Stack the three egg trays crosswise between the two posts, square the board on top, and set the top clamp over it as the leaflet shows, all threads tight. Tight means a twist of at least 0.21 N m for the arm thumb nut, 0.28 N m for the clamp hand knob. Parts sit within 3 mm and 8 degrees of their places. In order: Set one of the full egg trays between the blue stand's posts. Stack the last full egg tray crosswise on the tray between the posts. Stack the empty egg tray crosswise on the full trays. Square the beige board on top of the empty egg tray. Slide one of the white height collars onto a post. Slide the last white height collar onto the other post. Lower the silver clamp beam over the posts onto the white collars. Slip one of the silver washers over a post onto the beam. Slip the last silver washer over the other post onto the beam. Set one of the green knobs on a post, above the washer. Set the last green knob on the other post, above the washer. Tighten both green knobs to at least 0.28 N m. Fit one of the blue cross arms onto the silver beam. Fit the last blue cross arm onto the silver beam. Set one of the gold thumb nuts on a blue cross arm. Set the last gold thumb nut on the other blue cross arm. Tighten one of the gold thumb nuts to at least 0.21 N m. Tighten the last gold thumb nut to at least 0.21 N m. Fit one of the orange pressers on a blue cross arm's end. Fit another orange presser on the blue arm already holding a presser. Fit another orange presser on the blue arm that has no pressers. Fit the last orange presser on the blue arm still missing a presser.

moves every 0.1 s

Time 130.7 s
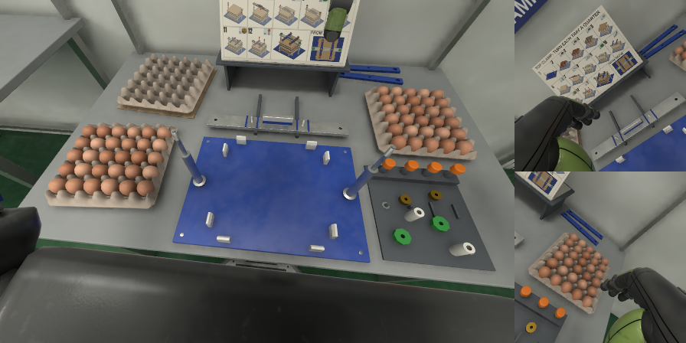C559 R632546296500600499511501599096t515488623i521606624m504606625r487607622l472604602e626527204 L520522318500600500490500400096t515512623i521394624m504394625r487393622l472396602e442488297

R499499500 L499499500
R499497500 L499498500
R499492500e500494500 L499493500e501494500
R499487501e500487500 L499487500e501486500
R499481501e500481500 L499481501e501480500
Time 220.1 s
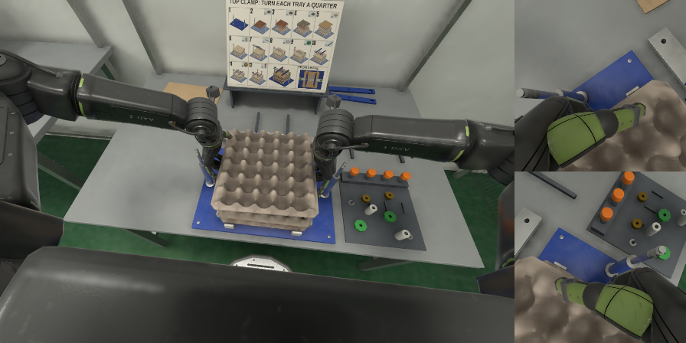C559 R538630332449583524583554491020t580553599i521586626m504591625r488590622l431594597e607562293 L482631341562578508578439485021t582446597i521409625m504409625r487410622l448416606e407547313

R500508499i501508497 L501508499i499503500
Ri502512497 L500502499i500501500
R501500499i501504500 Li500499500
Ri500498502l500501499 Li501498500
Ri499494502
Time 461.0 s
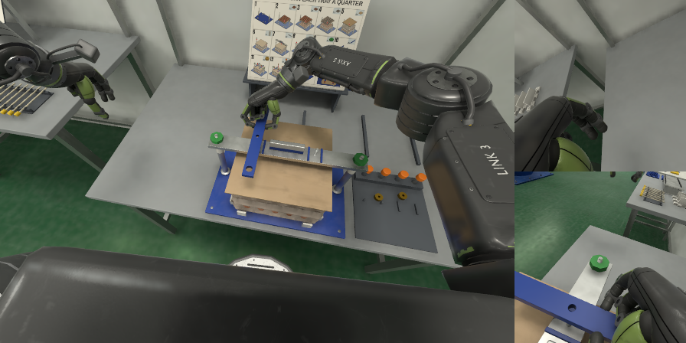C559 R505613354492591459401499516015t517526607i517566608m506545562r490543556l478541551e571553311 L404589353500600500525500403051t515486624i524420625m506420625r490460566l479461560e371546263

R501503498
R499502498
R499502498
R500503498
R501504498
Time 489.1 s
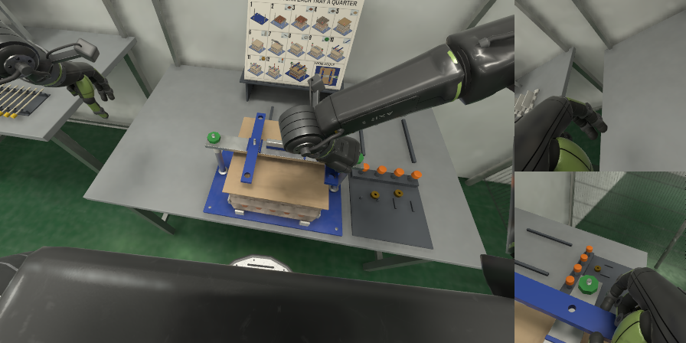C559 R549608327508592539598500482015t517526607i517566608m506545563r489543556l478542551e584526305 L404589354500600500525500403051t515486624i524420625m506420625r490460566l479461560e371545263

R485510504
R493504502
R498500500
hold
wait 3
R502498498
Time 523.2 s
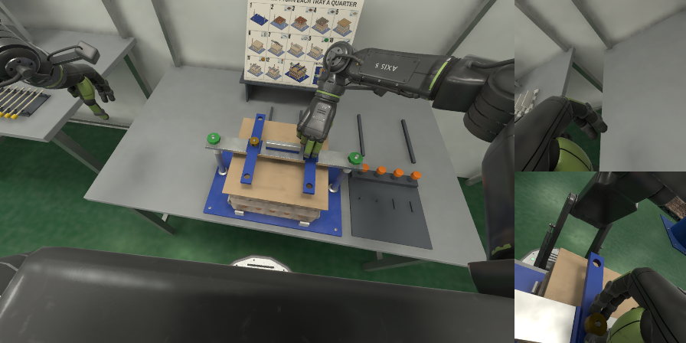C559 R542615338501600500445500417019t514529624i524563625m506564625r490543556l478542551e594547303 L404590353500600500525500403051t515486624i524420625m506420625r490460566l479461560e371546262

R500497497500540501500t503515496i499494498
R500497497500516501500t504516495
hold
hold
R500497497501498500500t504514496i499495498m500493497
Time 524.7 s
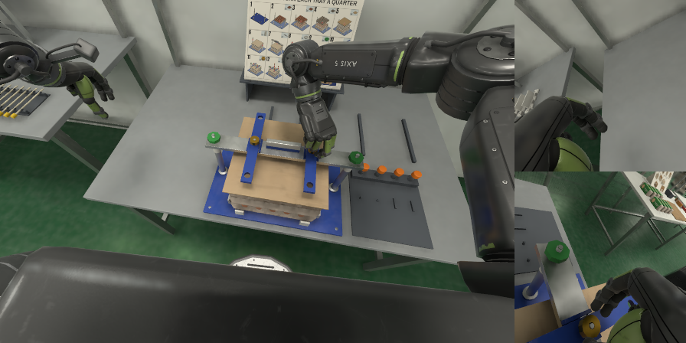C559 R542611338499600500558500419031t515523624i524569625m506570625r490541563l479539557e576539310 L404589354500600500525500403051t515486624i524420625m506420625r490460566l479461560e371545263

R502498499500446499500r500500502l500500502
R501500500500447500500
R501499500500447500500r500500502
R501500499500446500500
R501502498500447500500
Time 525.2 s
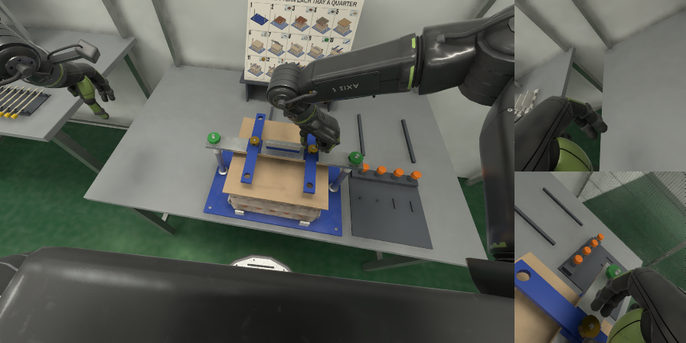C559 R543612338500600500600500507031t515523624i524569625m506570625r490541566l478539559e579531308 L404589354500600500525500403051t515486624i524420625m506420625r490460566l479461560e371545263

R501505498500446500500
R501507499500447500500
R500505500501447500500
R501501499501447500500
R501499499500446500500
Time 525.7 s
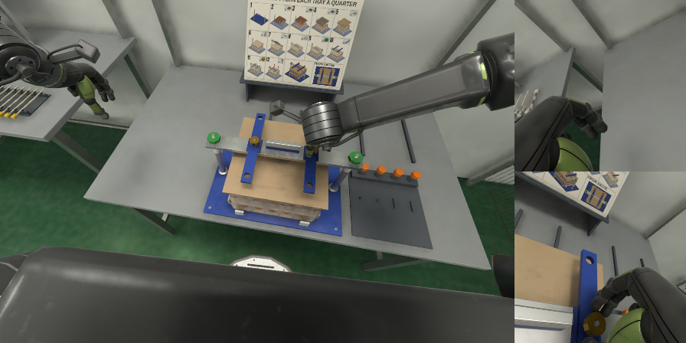C559 R543615338500600500546500589031t515523624i524569625m506570625r490541566l478539559e594527300 L404589354500600500525500403051t515486624i524420625m506420625r490460566l479461560e371545264

R501499499499447501500e549512470
R501499499500447501500
R503500500501450501500
R502498501501469501500
hold
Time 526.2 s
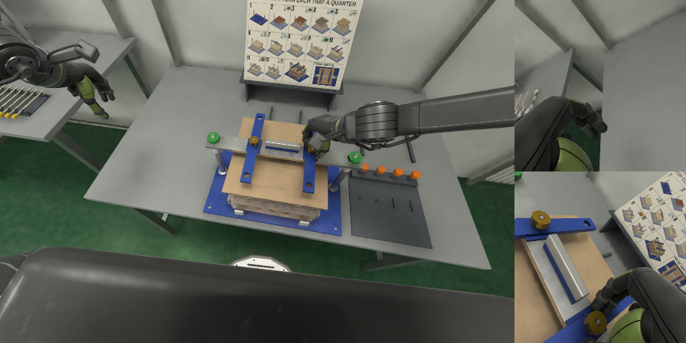C559 R542614338500600500462500592031t515523624i524569625m506570625r490541566l478539559e611528287 L404589354500600500525500403051t515486624i524420625m506420625r490460566l479461560e370546264

R501499501500499500500
R501499500
hold
Rt500504501i500496501m500495500
R501500500500501501500e502506500
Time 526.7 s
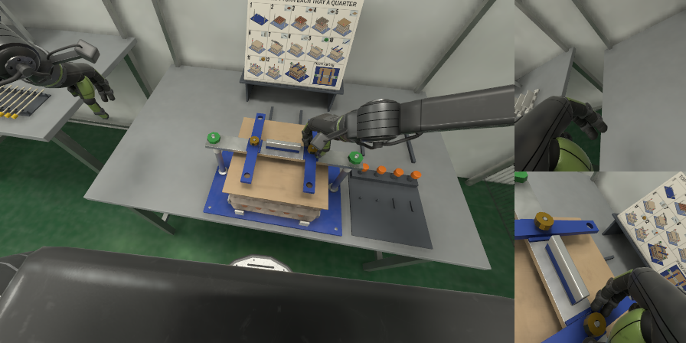C559 R542614338500600500461500592030t515524624i524569625m506569625r490541566l478539559e612528287 L404589354500600500525500403051t515486624i524420625m506420625r490460566l479461560e371546264

R501501500500505501500t500504500i500495500m500495500e502511501
R501501500500522500500t500505500i500496500m500496500e497516508
R501500499500540500500t500509498i499494499m500496499r500500499
R500499499500549500500t502523493i498488496m499490496r500500497l501500498
R499499499500553500500t505534485i497482493m499485492
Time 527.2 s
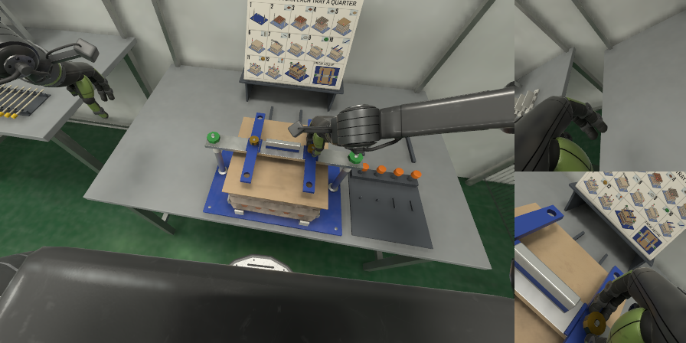C559 R542615338500600499510501599020t513529624i524564626m506563625r490541565l478539559e607534293 L404589354500600500525500403051t515486624i524420625m506420625r490460566l479461560e371545264

R500499500500555500500t505529488i498484494m499487494r500500497l501500497e458507531
R500499500501554500500t506527490m500488495r500500497e457503527
R500498500501554499500t506525491i498486495m500489496l501500498
R500498500500554499500t506523492i498487496m500491496r500500497l500500498e464509518
R500499500500554500500t506520494i498489497m500492497l500500498e463498514
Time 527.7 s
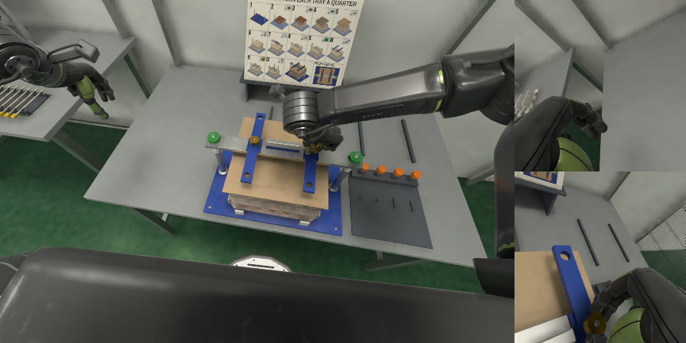C559 R543615338500600500590500544018t513529624i524563625m506562625r490540561l479540555e587539306 L404589354500600500525500403051t515486624i524420625m506420625r490460566l479461560e371545264

R501499500500554500500t506517495i498491497m500494497r500501497l500500498e467497511
R501498500500555500500t506515496m500495498r500501497l500501498
R501498500500555500500t505513497i499492498m500496499l500501498
R501499500500554500500r500501498e488510504
R501499499500554500500t504515496i499491497m500494498l500501499e491505503
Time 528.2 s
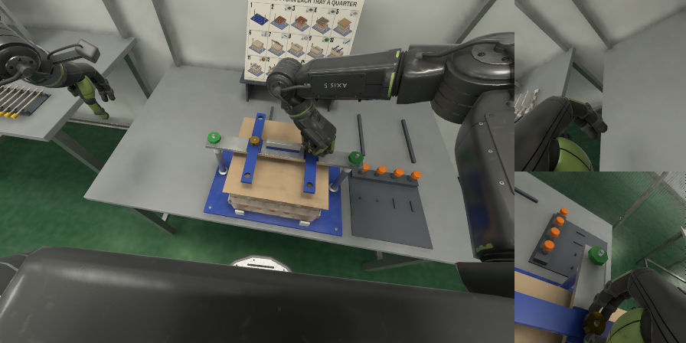C559 R543615338500600500585500447019t514529624i524563626m506563625r490541557l478541552e576542310 L404589354500600500525500403051t515486624i524420625m506420625r490460566l479461560e371545264

R502499499500555500500i498491497m500495498l500501499
R502499499500555500500t504513496i498492497r499501499
R502499499500555500500t504513497i498493498m499496499
R502499499500555500500i499492498e521506494
R502498499500555500500t504516496i499491498m500495498
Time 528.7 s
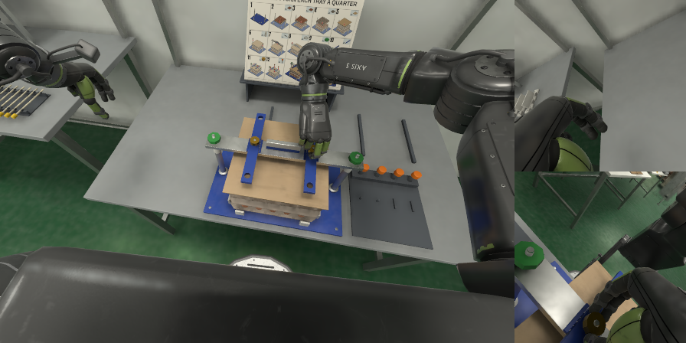C559 R542615338500600500500500400019t515528624i524563626m506562625r490543556l478542551e582546308 L404589354500600500525500403051t515486624i524420625m506420625r490460566l479461560e371545263

R502498498500555500500
R502499498500555500500t504515496i498492497m500496498
R502499498500553500500t505513497i498493498m500497499
R502498498500537501500t505511497i499494498m500498499
R502498497500516501500t505512497
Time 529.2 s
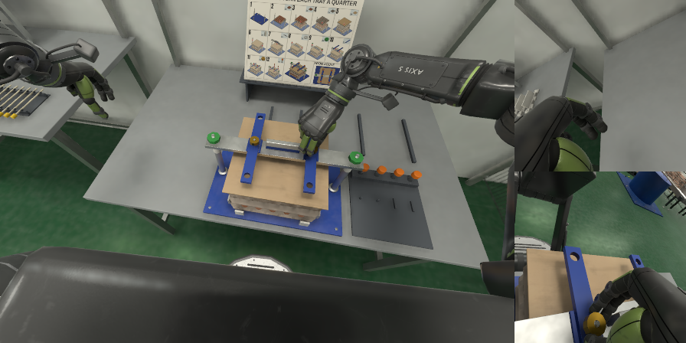C559 R542615338500600500421500438020t514528625i523563626m506563625r489543556l478542551e601546299 L404589353500600500525500403051t515486624i524420625m506420625r490460566l479461560e371545263

Rt505511497
Rt505512497
Rt504511498
R502498497500499500500t502505499i499498499m500499499
R502499497500497500500t500499500i500501500m500501500
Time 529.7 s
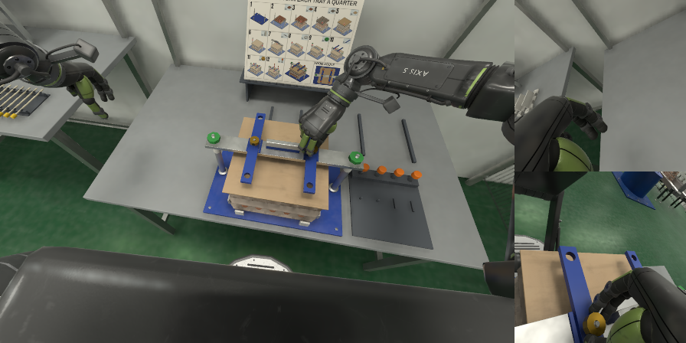C559 R542615338500600500420500441020t514528625i524563626m506563625r489543556l478542551e602545298 L404589353500600500525500403051t515486624i524420625m506420625r490460566l479461560e371546263

R501499498500480500500t500497500i500503500m500503500
R501499498500460500500t501496500i500505500m500505500
R501499499500449500500t501495500i500506500m500506500r500499502l501498502
R500499500500446500500t501497500r500498506l501497503
R500497500500445500500t501500500i500502500m500502500l500499504
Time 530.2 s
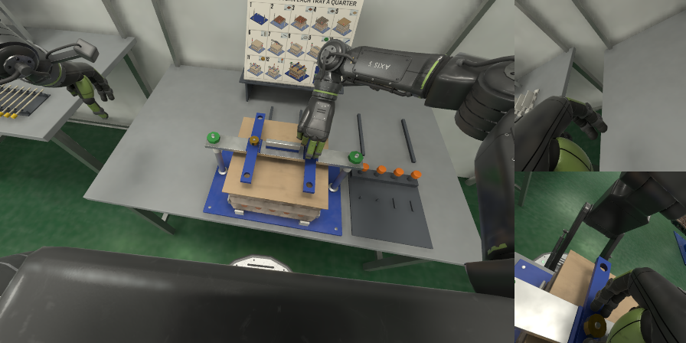C559 R542615338500600500477500403032t514522625i524570626m506570625r490541558l479540553e587547307 L404589354500600500525500403051t515486624i524420625m506420625r490460566l479461560e371545263

R501494499500446500500l500499503
R501492499500446500500r500500502
R501492499501446499500r500500502l501500502
R501494499501446499500l501500502
R501497499500446500500r500500502e494483500
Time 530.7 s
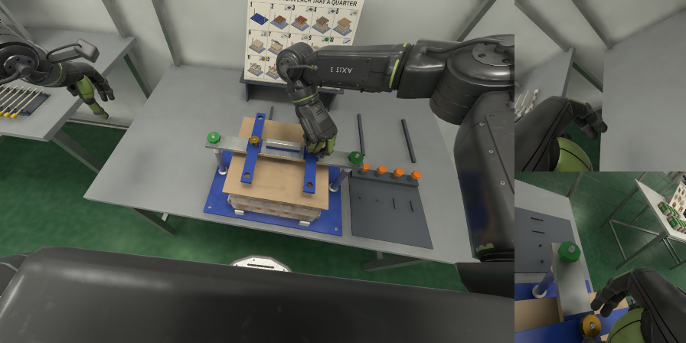C559 R543612338500600500571500430032t515523625i524570626m506570625r490541563l479539557e577541310 L404589354500600500525500403051t515486624i524420625m506420625r490460566l479461560e371545263

R501499499500447500500r500500502l500500502
R501499499500446500500
R501500499500446500500r500500502l500500502
R501501499500446500500
R501504499500446500500
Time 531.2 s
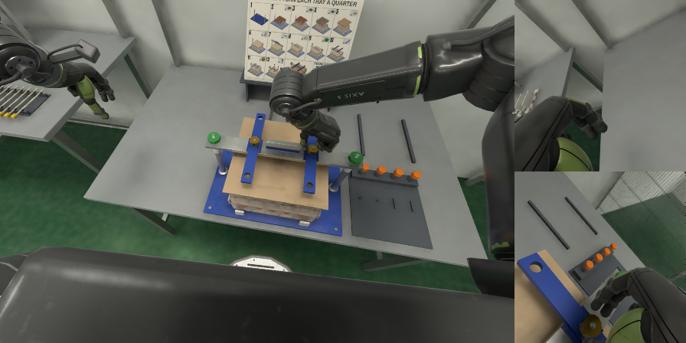C559 R543612338500600499597500524032t515523625i524570626m506570625r490541566l478539559e582533307 L404589354500600500525500403051t515486624i524420625m506420625r490460566l479461560e371545263

R501507499500447500500
R501506499501447500500e528489485
R501502499501447500500
R501499499500447500500
R501499499499446501500e545503471
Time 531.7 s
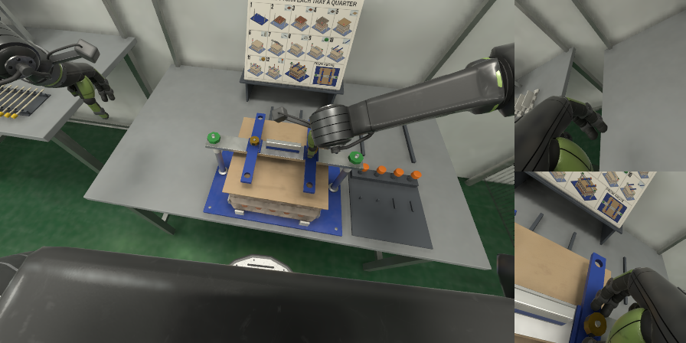C559 R542615338501600499532500595032t515523625i524570626m506570625r490541566l478539560e599528298 L404589354500600500525500403051t515486624i524420625m506420625r490460566l479461560e371545264

R501499499500446501500
R502499500500448501500
R502498501501465501500
hold
R501499500500498501500
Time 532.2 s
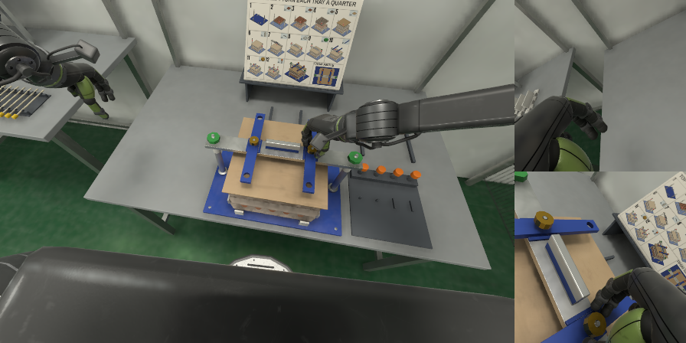C559 R542615338500600500461500592032t515523625i524570626m506570625r490541566l478539560e611528287 L404589354500600500525500403051t515486624i524420625m506420625r490460566l479461560e371546264

hold
hold
R502500499500502500500t500505500i500496500m500497500e502505500
R501500499500506500500t500506500i500494500m500495500e503512501
R501500498500522500500t500506500i500494500
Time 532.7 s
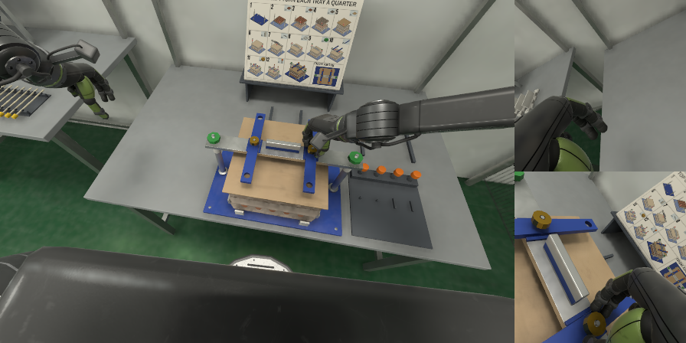C559 R542615338500600500464500593025t515527625i524567626m506567625r490541566l478539560e612530287 L404589354500600500525500403051t515486624i524420625m506420625r490460566l479461560e371546264

R501499499500539500500t500505500i500495500m500495500
R500499500501549500500t501512497i499493498m500495498r500500499l501500499
R500499500501553500500t503526490i498486495m499489495r500500497l501500497
R500499499500554500500t506532486i497484494m499488494
R500499500500555500500t506525490i498488495m500492496r500500497e455506528
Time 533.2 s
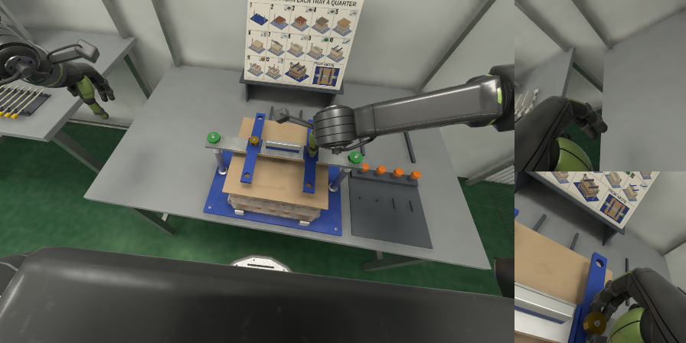C559 R543615338499600500548501588017t512531624i524564625m506563624r490541564l479539557e599537300 L404589354500600500525500403051t515486624i524420625m506420625r490460566l479461560e371546264

R500498500500555499500t506525491i498486496m500491497r500500497l501501497e458502523
R501498500500554499500t506524492i498487496
R501499500500554500500t507523492r500500497e463499514
R501499500500555500500t507520494i498489497m500493498r500500497l500500498e467497511
R501498500500555500500t506517495i498491497m500495498l500500498
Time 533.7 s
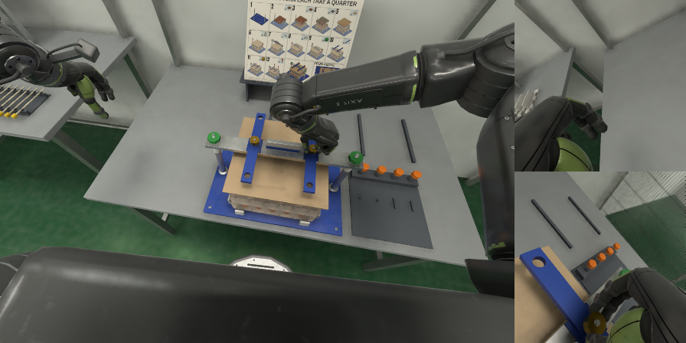C559 R543615338500600500600500505018t513530624i524564625m506562624r490540560l479540554e580537309 L404589354500600500525500403051t515486624i524420625m506420625r490460566l479461560e371545264

R501498500500555500500t506515496m500496499r500501497l500500498
R502499500500555500500t505513497i498492498m500497499l500501498
R502499500500554501500t505512497i499493498m500498499r500501498
R502499499500554501500r500501498l500501499
R502499499500554500500l500501499e506506498
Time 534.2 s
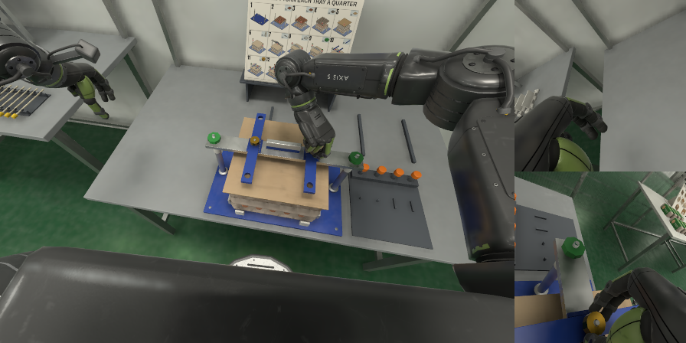C559 R542615338500600500557500418019t515529625i524564626m506562625r490542557l478541551e577546310 L404589354500600500525500403051t515486624i524420625m506420625r490460566l479461560e371545263

R503499499500555500500r500501499e511498497
R503499499501555500500t504514496r500501499
R503499499501555500500i499493498
R503499498500555501500t505515496i499492498m500497499
R502499498500555501500t505516496
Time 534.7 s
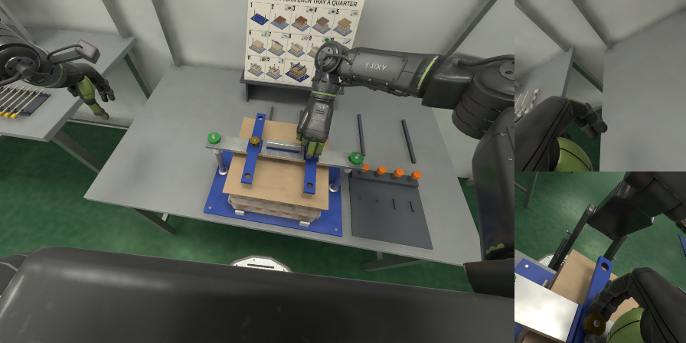C559 R543615338501600500461500408019t514529625i524563625m506562624r490543556l478542550e590547305 L404589353500600500525500403051t515486624i524420625m506420625r490460566l479461560e371546263

R502498498500554501500
R502498497500537501500t506516496
R502498497500515501500t507515496
Rt507514496i498493498m500498499
Rt508512497i498494498
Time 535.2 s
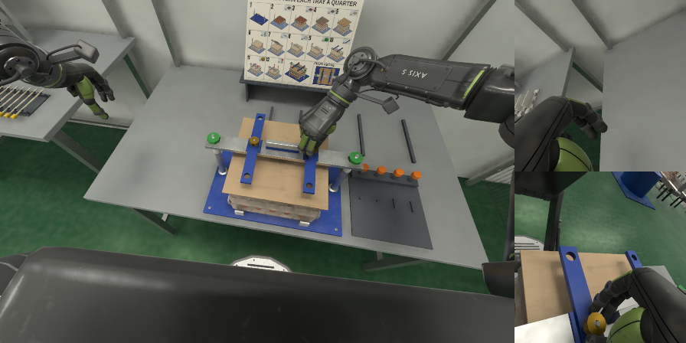C559 R542615338500600499419500441019t513529625i524563626m506563625r490543556l478542550e602546298 L404589353500600500525500403051t515486624i524420625m506420625r490460566l479461560e371546263

Rt506510498i499495499m500499500
R502499497501499500500t502504499i500498499
R502499497501497500500t499500500i501500500m500501500
R502499498500480500500t500498500i501503500m500503500
R502499499500460500500t501496500i500505500m500505500
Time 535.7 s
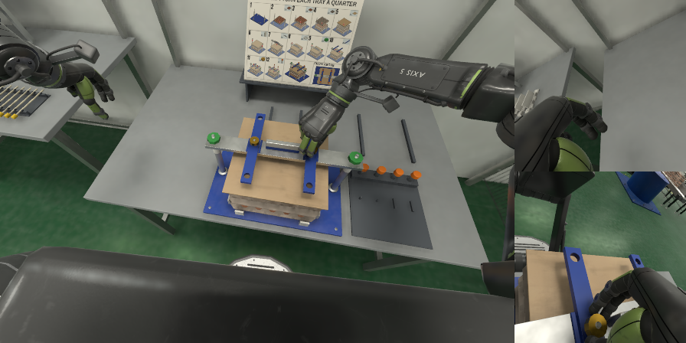C559 R543615338500600500427500432023t513527625i524564626m506565625r490543556l478542550e599547300 L404589353500600500525500403051t515486624i524420625m506420625r490460566l479461560e371546263

R500499500500449500500t502495500i500507500m500506500r500499504l501498502
R500499500500446500500t501497500i500504500m500504500l501498505
R500497500500446500500t501499500i500502500r500498507l500499504
R501494500501446500500t501501500r500499504l500499506
R501492499501446500500
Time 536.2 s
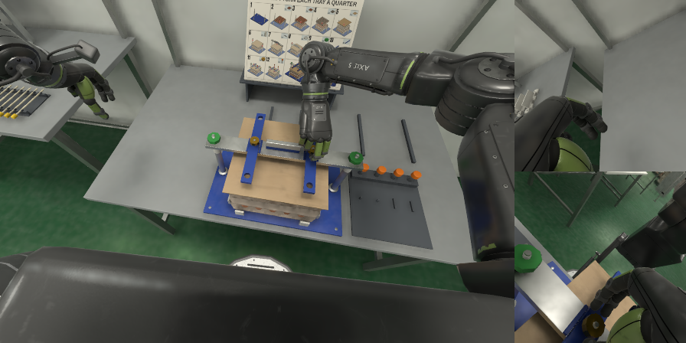C559 R543614338500600500517500401032t515523625i524570626m506570625r490541562l478540555e581546309 L404589353500600500525500403051t515486624i524420625m506420625r490460566l479461560e371546263

R501492499500446500500r500500502l501499504
R501494500500446500500e487483502
R501498500500446499500r500500502
R501499499500447499500r500500502
R500499499500447500500
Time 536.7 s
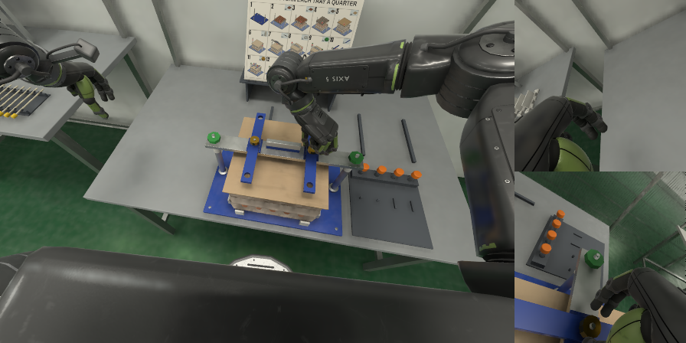C559 R543612338500600500593500464031t515524625i524570626m506570625r490541565l479539559e577538309 L404589354500600500525500403051t515486624i524420625m506420625r490460566l479461560e371545263

R501500499500447500500
R501501499500447500500
R501504499500446500500
R501507499500447500500e526488488
R501506499500447500500e529489485
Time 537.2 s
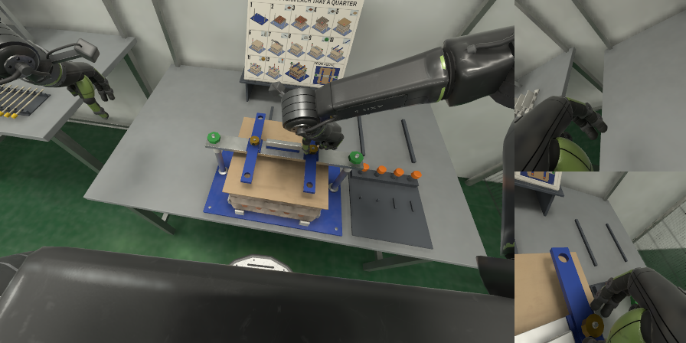C559 R543614338500600500580500560031t515524625i524570626m506570625r490541566l479539559e587531305 L404589354500600500525500403051t515486624i524420625m506420625r490460566l479461560e371545264

R501502499500447501500e535490480
R501500499500447501500
R501499499500446500500e544503472
R501499499500446500500
R502499499500448501500
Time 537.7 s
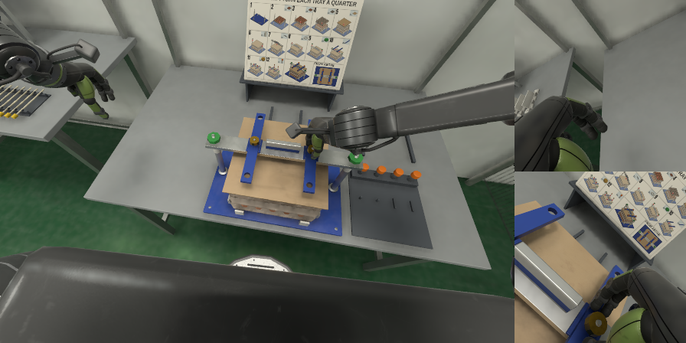C559 R542615338501600499491501600031t515524625i524570626m506570625r490541566l479539559e607529292 L404589354500600500525500403051t515486624i524420625m506420625r490460566l479461560e371545264

R502498500501465501500
hold
R501499501500498501500
hold
hold
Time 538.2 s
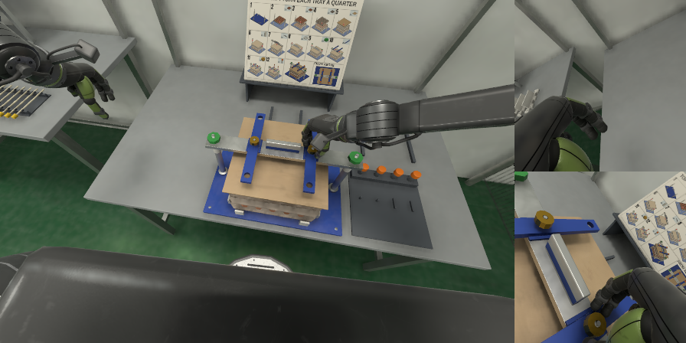C559 R542615338500600500461500592031t515524625i524570626m506570625r490541566l479539559e612527287 L404589354500600500525500403051t515486624i524420625m506420625r490460566l479461560e371546264

R501499499500501500500t500505500i500495500m500497501e502505500
R501499498500505500500t500507500i500494500m500496501e504512500
R501500498500522500500i500494500m500495500
R501499499501540500500t500503499i500498499m500498499
R500499500501550500500t501513496i499493498m500494497r500500499l500501499
